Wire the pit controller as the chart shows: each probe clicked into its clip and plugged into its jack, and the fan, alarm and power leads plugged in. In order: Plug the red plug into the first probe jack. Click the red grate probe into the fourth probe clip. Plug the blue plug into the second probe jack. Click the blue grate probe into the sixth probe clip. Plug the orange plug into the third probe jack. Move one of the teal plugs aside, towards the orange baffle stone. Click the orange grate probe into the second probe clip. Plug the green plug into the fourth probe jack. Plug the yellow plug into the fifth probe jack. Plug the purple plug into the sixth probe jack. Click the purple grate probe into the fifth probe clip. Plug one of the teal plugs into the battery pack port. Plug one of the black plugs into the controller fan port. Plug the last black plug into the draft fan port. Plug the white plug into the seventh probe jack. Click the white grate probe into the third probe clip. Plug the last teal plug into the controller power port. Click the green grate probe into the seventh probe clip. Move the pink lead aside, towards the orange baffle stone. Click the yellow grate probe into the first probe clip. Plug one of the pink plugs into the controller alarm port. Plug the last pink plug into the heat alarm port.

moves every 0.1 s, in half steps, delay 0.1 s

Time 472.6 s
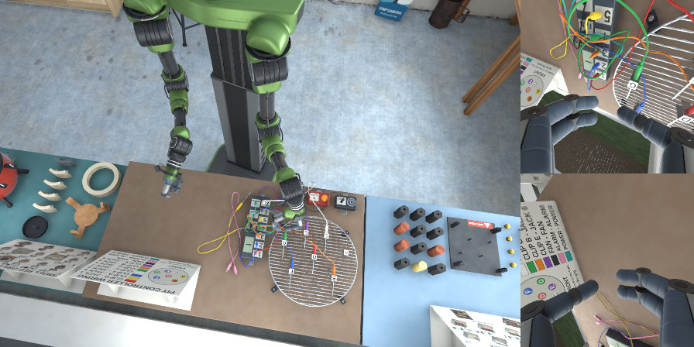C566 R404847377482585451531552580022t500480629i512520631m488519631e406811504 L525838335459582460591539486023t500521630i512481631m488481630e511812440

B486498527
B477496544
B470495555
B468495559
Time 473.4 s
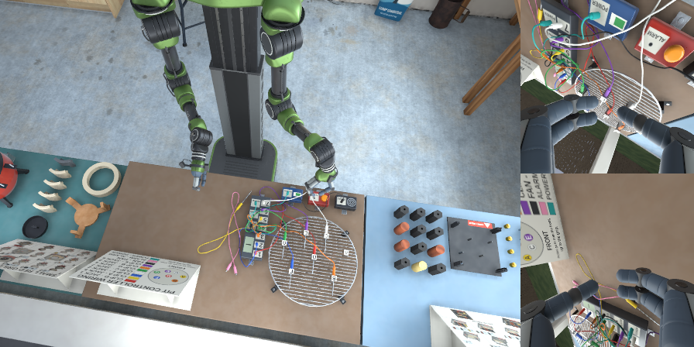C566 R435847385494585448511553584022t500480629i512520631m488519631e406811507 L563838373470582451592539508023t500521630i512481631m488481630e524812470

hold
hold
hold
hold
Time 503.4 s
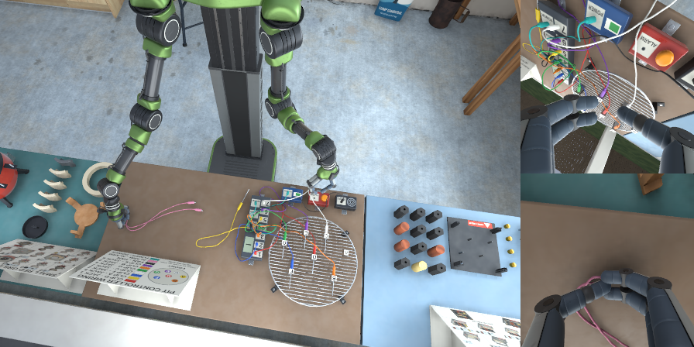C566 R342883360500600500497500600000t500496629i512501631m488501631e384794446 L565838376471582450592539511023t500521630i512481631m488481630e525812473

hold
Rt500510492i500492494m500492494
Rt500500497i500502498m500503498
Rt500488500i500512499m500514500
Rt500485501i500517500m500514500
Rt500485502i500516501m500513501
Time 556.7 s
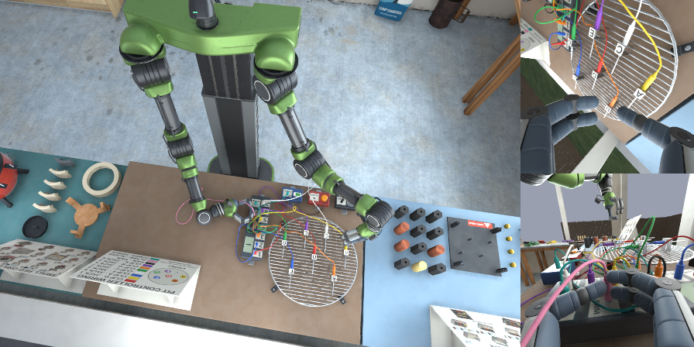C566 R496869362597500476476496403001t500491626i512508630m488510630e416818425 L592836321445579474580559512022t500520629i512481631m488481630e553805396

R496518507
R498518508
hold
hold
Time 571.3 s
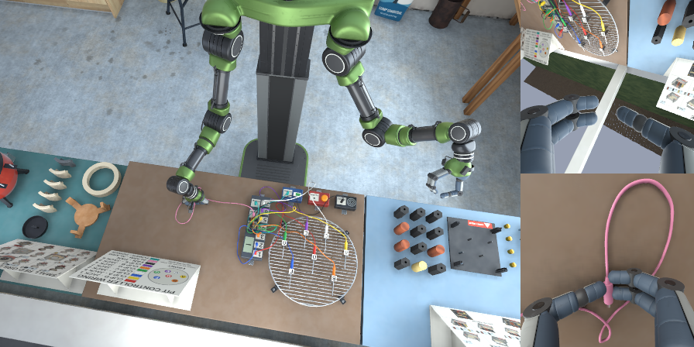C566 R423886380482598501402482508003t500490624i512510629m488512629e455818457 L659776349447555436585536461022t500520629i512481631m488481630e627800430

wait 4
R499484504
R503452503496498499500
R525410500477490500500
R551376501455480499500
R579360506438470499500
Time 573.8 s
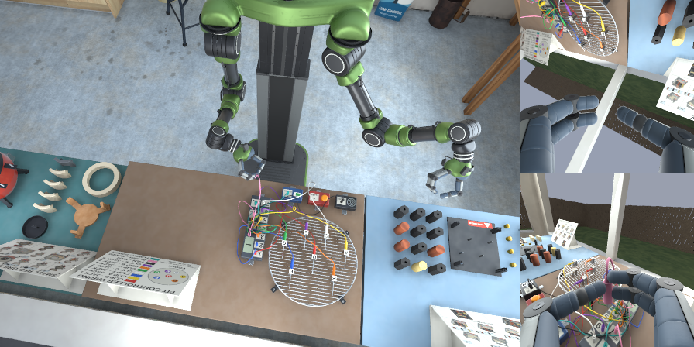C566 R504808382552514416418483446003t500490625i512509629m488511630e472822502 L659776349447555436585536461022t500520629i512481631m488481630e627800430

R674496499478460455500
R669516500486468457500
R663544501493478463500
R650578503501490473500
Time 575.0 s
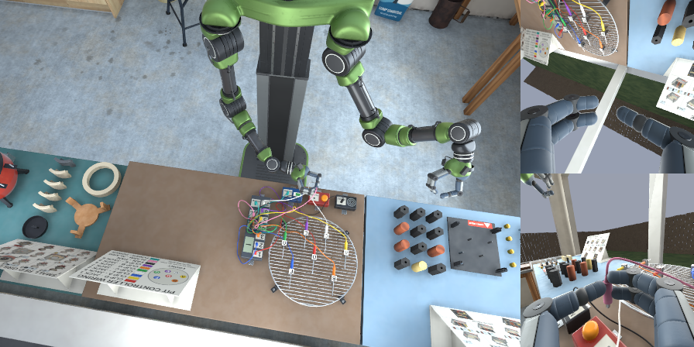C566 R567849382561494421421499439003t500490626i512509629m488511630e471823482 L659776349447555436585536461022t500520629i512481631m488481630e627800430

R510596502500506515500
R501556504
hold
hold
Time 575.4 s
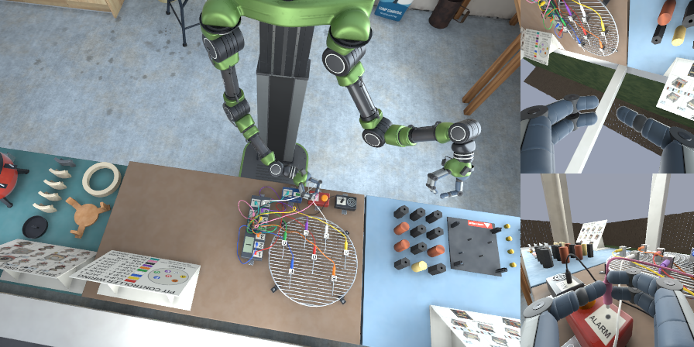C566 R569864382558498419419493442003t500490626i512509629m488511630e475823477 L659776349447555436585536461022t500520629i512481631m488481630e627800430

R500502502502500500500
hold
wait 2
R498506501
R498512501499500496500
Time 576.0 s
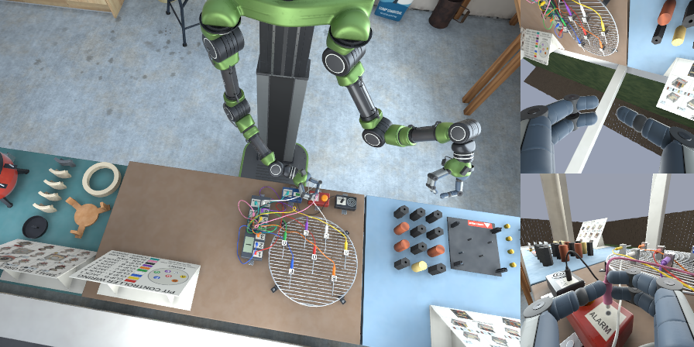C566 R569865382558499419419493442003t500490626i512509629m488511630e475823476 L659776349447555436585536461022t500520629i512481631m488481630e627800430

R498514501
R498512501
R500508500
hold
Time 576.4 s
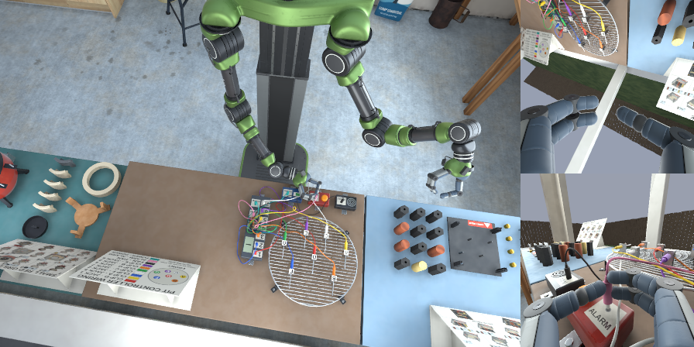C566 R569867382558498419419494442003t500490626i512509629m488511630e477822475 L659776349447555436585536461022t500520629i512481631m488481630e627800430

R500504502
hold
R497504503
R497504503
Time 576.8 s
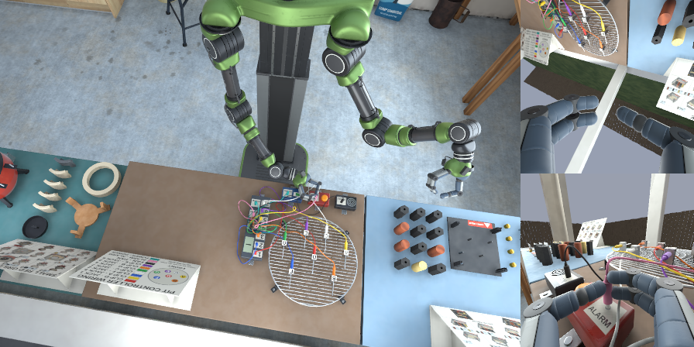C566 R569868381558498419419494442002t500490625i512509629m488511630e477822474 L659776349447555436585536461022t500520629i512481631m488481630e627800430

hold
hold
hold
hold
R497504503
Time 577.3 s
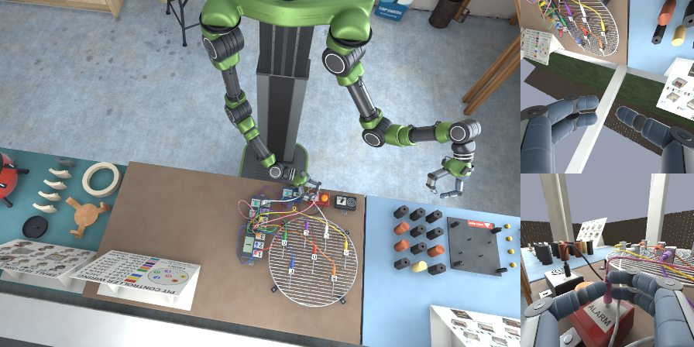C566 R569868381558498419419494442002t500491625i512509629m488511630e477822474 L659776349447555436585536461022t500520629i512481631m488481630e627800430

R497506505
R497508505
R497510505
R497512505500500500500
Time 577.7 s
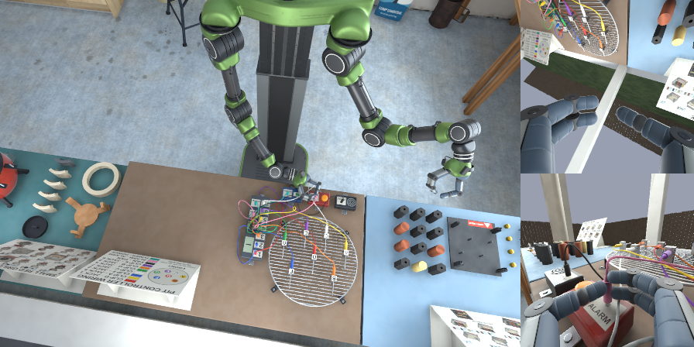C566 R569869382558498419419494442002t500491625i512509629m488511630e477822474 L659776349447555436585536461022t500520629i512481631m488481630e627800430

R497514505
R494514507 L498498501
R494516507500500500500
R494518507
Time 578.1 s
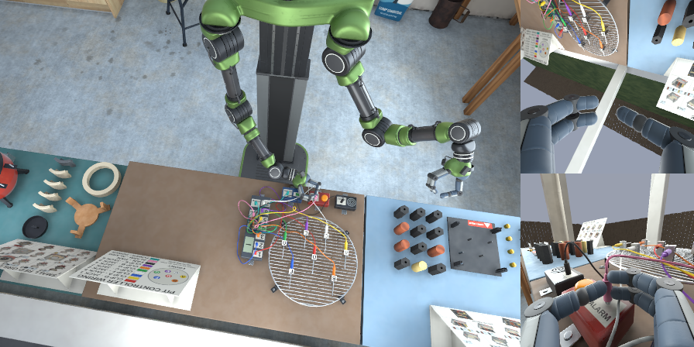C566 R569870382559497419419494442002t500491625i512509630m488511630e478822473 L659776349447555436585536461022t500520629i512481631m488481630e627800430

R495518505
hold
hold
hold
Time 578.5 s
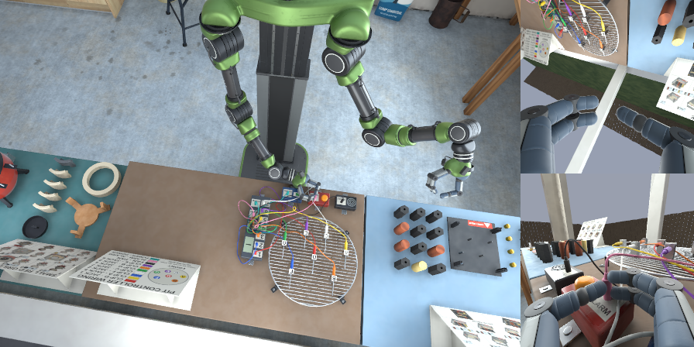C566 R569871382559497419419494442002t500491625i512509630m488510630e478822473 L659776349447555436585536461022t500520629i512481631m488481630e626800430

hold
R497504503500500500500i500491495m500490495
R498500501t500503498i500496497m500495497
R498498501t500495502i500504500m500503500
Rt500490504i500510501m500508501
Rt500489504i500511501m500509501
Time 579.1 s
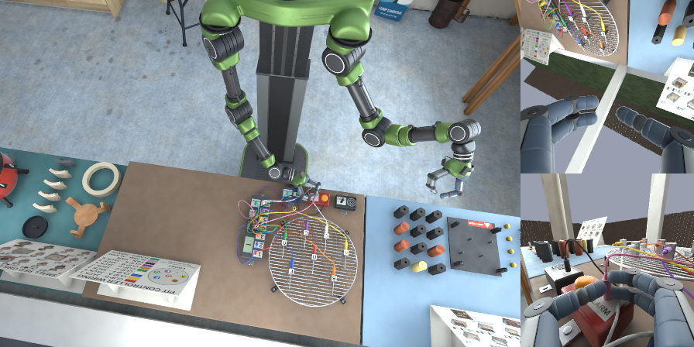C566 R569871382559498419419493442003t500490625i512509629m488511630e478822473 L659776349447555436585536461022t500520629i512481631m488481630e626800430

R500498502t500490504i500508501m500509501
Rt500496501m500507500
Rt500499500i500501500
hold
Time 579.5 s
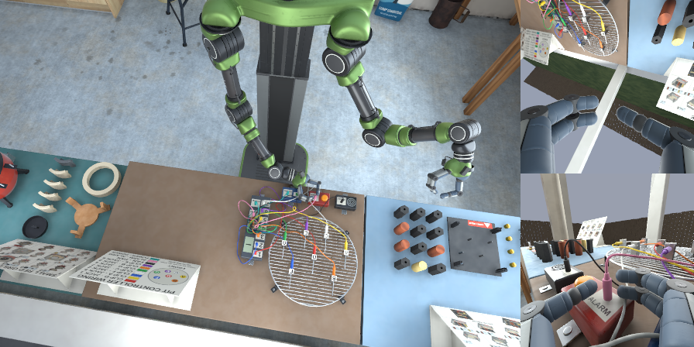C566 R569871382559498419419493442024t500479630i512519631m488520631e478822473 L659776349447555436585536461022t500520629i512481631m488481630e627800430

Rt500501500
R497498505m500500501
R488496515m500499500
R477492531m500498500
R465474549m500498500
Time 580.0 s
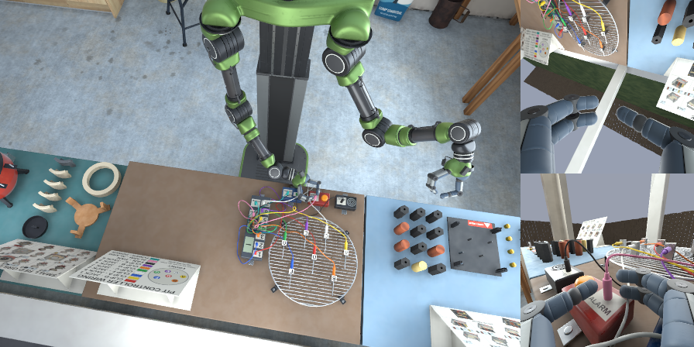C566 R569871383559498419419494442024t500480630i512519631m488522631e478822474 L659776349447555436585536461022t500520629i512481631m488481630e627800430

R460454558m500498500
R464426551
R474408537m500499500
R477396531
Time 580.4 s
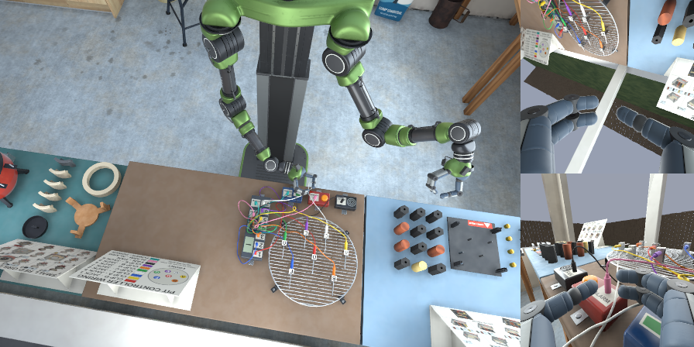C566 R563865390559498419419494442023t500480630i512519631m488520631e469823484 L659776349447555436585536461022t500520629i512481631m488481630e627800430

R477394533
R474396537
R474402537
R477420531
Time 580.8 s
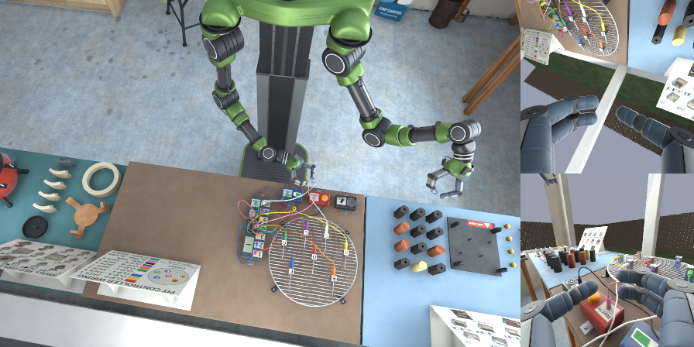C566 R560849395559498419419494442023t500480630i512519631m488520631e461822495 L659776349447555436585536461022t500520629i512481631m488481630e627800430

R482440522
R488464514
R494482507
hold
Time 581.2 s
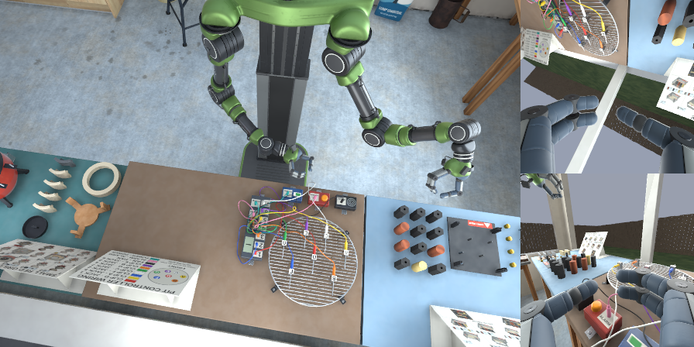C566 R557838399559498419419494442023t500480630i512519631m488520631e457821500 L659776349447555436585536461022t500520629i512481631m488481630e627800430

hold
hold
hold
hold
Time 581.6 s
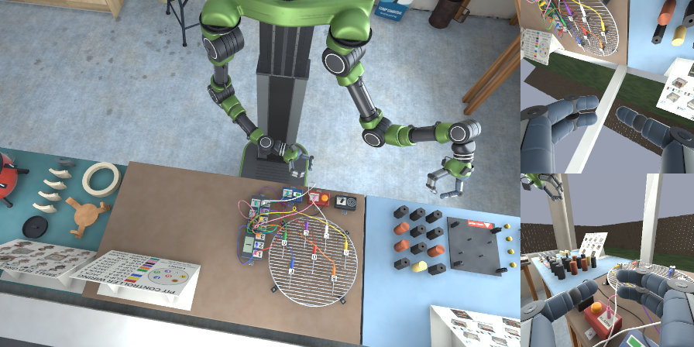C566 R557837399559498419419494442023t500480630i512519631m488520631e456821500 L659776349447555436585536461022t500520629i512481631m488481630e627800430

hold
R499500504
hold
hold
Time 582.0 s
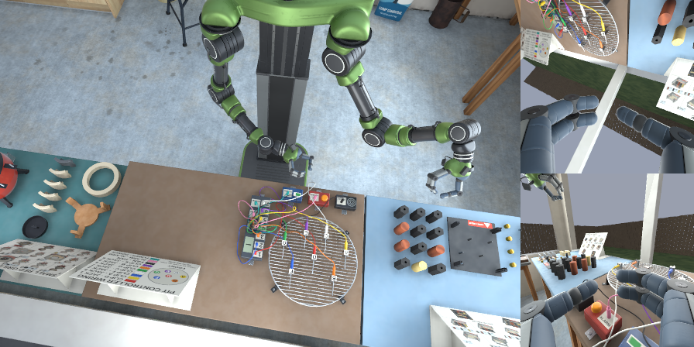C566 R557837399559497419419494442023t500480630i512519631m488520631e456821500 L659776349447555436585536461022t500520629i512481631m488481630e627800430

hold
hold
hold
hold
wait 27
done
